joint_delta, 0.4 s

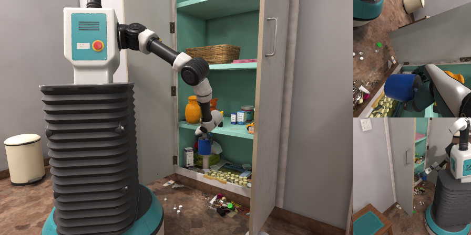R joints -37 48 73 3 29 -11, 219 -547 466, 43 -37 -82, 66 75 1, 71, tips 15 5 124, 21 92 125, 4 91 125, -13 87 121, -27 86 110. Torso joints 160. Camera -1030 -253 860, 98 -10 -19, -11 -99 -2

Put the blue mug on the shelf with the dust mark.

R493605437515605569485t499530496i499483499m500491499r500496500l500502499
